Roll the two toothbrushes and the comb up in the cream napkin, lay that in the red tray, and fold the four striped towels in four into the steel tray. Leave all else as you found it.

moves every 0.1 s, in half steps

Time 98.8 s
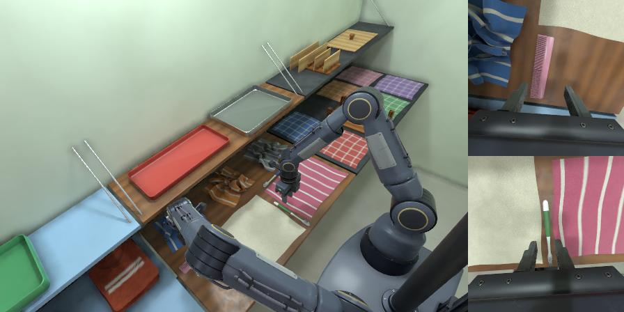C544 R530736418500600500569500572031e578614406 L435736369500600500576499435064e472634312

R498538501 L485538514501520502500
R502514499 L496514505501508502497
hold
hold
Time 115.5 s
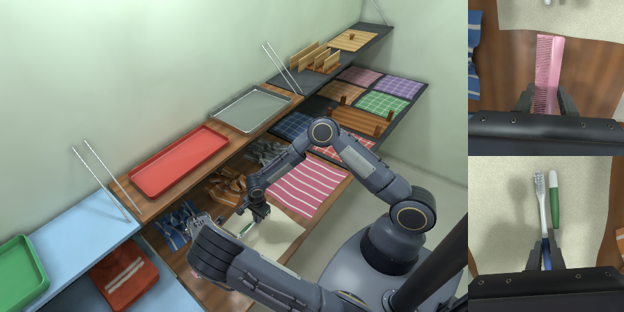C544 R497752404500600500428500570013e556641412 L451743360500600500572500431039e474629310

R495520489
R500518496
R503514501
R503514501
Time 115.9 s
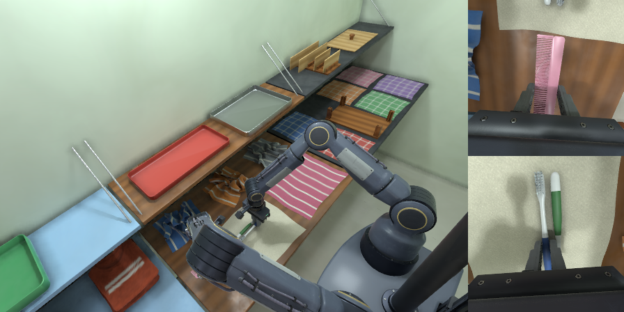C544 R496755403500600500428500570013e554643412 L451743360500600500572500431039e474629310

hold
hold
hold
R503498498500500500510
R505498497500500500505
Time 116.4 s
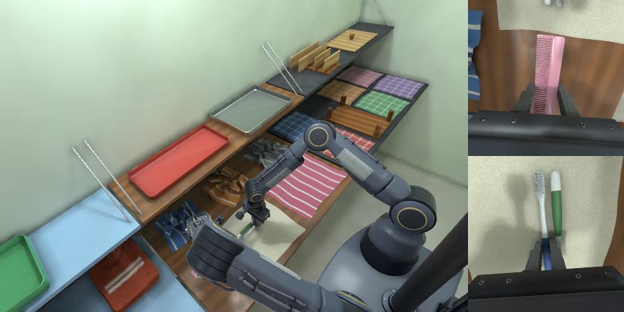C544 R497756403500600500428500570013e553644412 L451743360500600500572500431039e474629310

R503490498
R503480501
R503468501
R504460500e517484508
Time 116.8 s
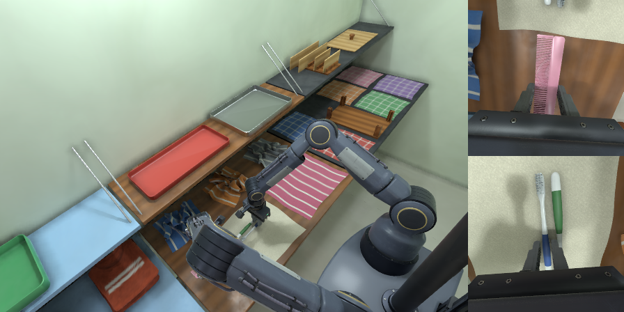C544 R497753403500600500428500570018e555641412 L451743360500600500572500431039e474629310

R503470498e514490508
R503488501e505498504
Re500502500
hold
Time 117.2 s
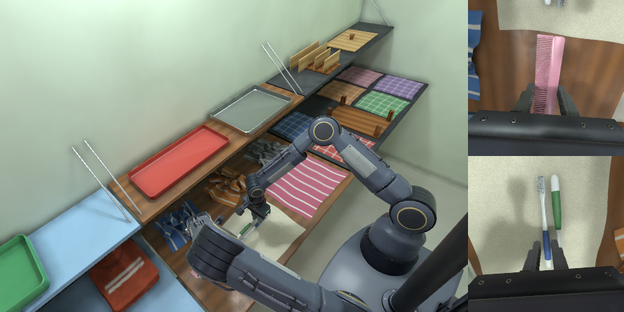C544 R497749403500600500428500570018e557640413 L451743360500600500572500431039e474629310

R503498505500500500505 L504498502
R512492538501500502500 L516498514
R520486573502500503509 L529498527
R526484590502500503500 L537500536
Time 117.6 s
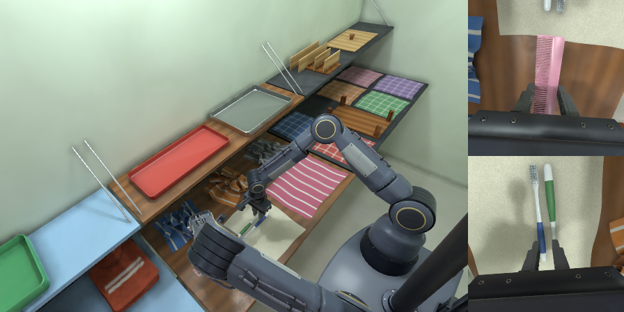C544 R499748410499600501428499570027e560639415 L453743363500600500572500431039e475629312

R525484588503500505504 L539500539
R523488578 L542500540
R519488568505500504505 L545500542
R516490556 L548500546
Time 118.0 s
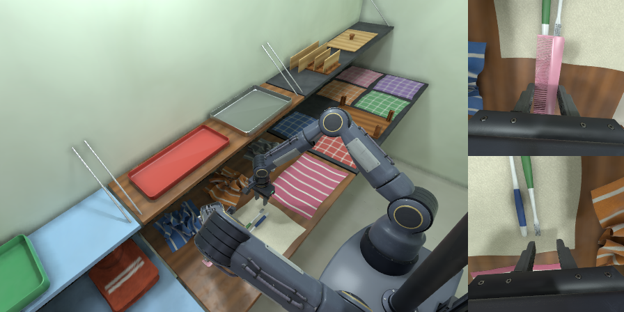C544 R503745427497600503428496570036e568639421 L462743371500600500572500431039e478629318

R513490546505500504504 L547500549
R510494534505500504500 L548502550
R506494520 L551504551
R503498508501500502500 L558504558
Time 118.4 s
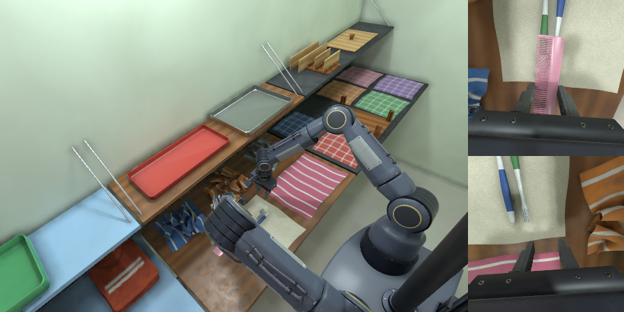C544 R505744435494600505428492569040e571638423 L472744382500600500572500431039e482630327

R501498502501500502500 L567506569
L576510575
L576512575
L560514562503500501500
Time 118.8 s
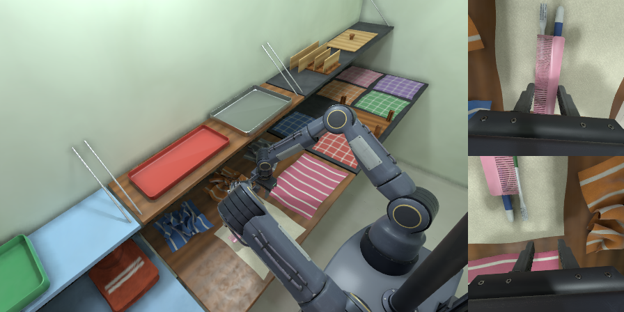C544 R505744435494600506428491569040e571638423 L486746397500600499572500431039e489634339

L544516543
L523516521
L509516506
L500516500
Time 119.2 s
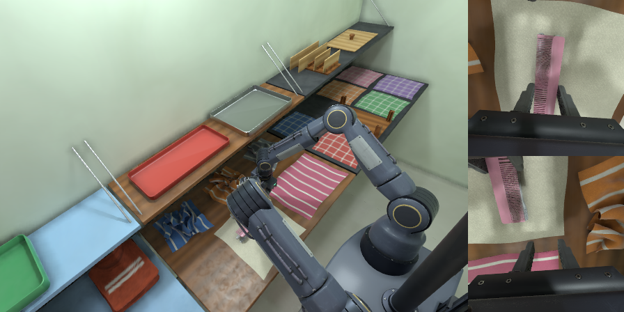C544 R505744435494600506428491569040e571638423 L492749403500600500572500431039e493637345

L499516498
hold
L501502497
hold
hold
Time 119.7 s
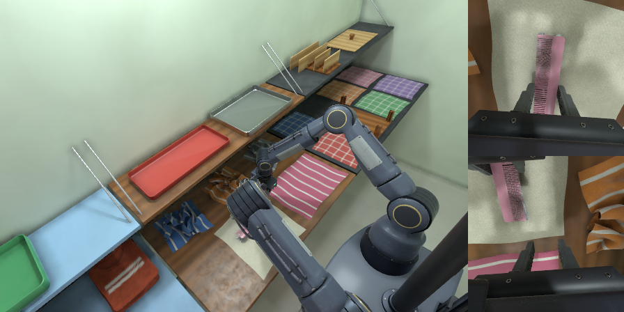C544 R505744435494600506428491569040e571638423 L492752403500600501572500431039e492639345

L502502499
L502504499500500500510
L501502497500500500508
hold
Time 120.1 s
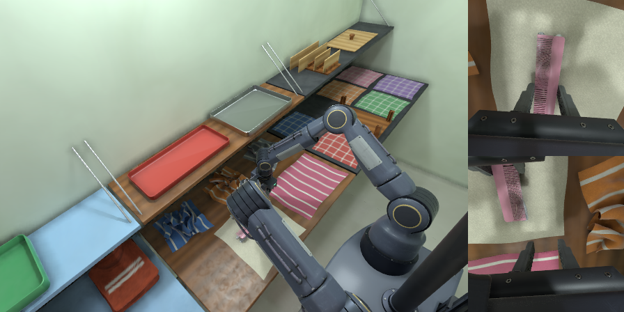C544 R505744435494600506428491569040e571638423 L492752403500600500572500431039e492639346

hold
hold
hold
hold
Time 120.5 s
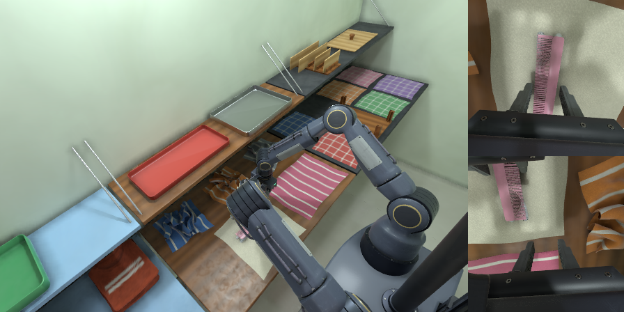C544 R505744435494600506428491569040e571638423 L492752403500600500572500431047e492639345

hold
L500488500
L499476498
L499472498
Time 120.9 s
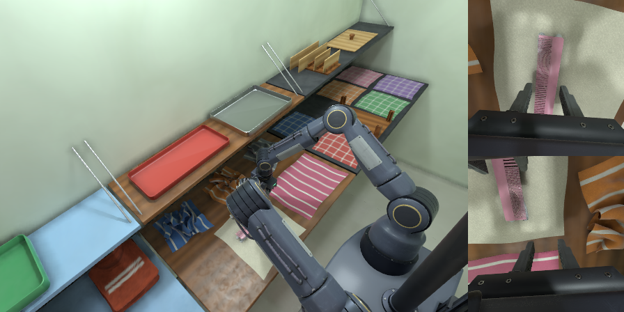C544 R505744435494600506428491569040e571638423 L492750403500600501572500431047e492638345

R501498497500500500497 L497478495500500500496
R495500496499500498500 L486486497
R487500494498500497500 L473492495
R476502489495500496500 L455494495
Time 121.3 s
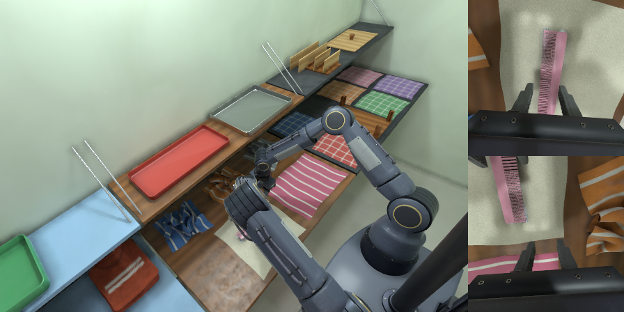C544 R504744434495600505428494569037e570639423 L488747402500600501572500431043e491637343

R467502485495500496497 L442494494500500500496
R461504482497500495500 L433496495
R459504483497500495500 L430496497500500500496
R463506486495500496500 L438498499
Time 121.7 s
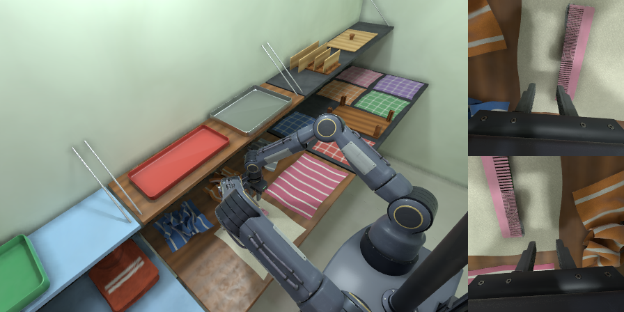C544 R495746431499600501428498570034e563645421 L474746402500600500572500431036e486640340

R469508489496500498497 L450498503500500500496
R476514489 L462506507
R482520490 L471514506
R486528492500500500500 L481528507
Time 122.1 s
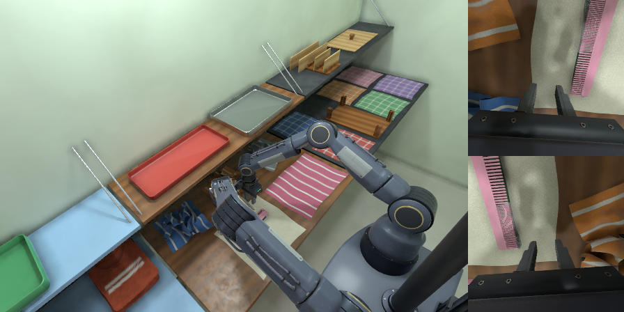C544 R490749429500600500428500570031e558650419 L466748403501600500572500431032e483645340

R490530495 L485532507
R496520498 L492524503
L497506499501500502497
L500498500501500502497
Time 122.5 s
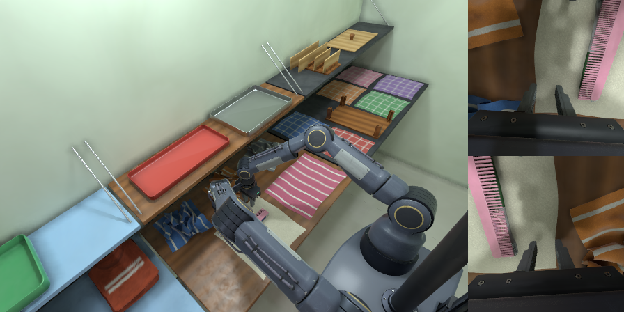C544 R489753429500600500428500570031e556653419 L465753404500600500572500431032e482649341

hold
hold
hold
hold
R502508499 L502506499
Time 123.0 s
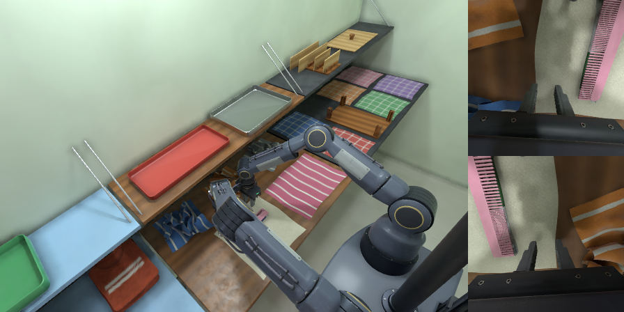C544 R489753429500600500428500570031e556653419 L465753404500600501572500430029e482649342

R502516499 L502514499
R502518499 L501518497
R500514500 L499514498
R500510500 L502512499
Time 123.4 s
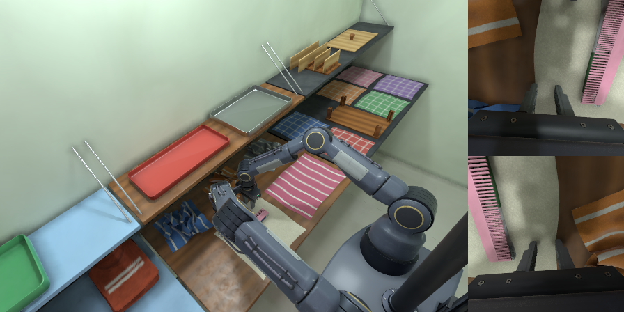C544 R489757429500600500428500570031e555656419 L464756404500600501572500431029e482651342

R502508499 L502508499
R501506497 L502506499
R501506497 L502504499
hold
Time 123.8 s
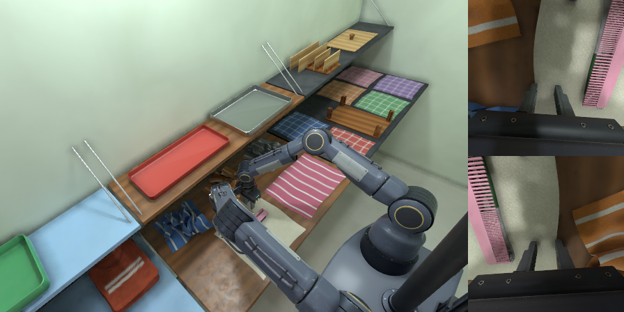C544 R489758429500600500428500570031e555657419 L465758404500600501572500430029e482653343

R503502498500500500497
R502502499500500500495 L502500499500500500496
hold
hold
R502502496500500500497
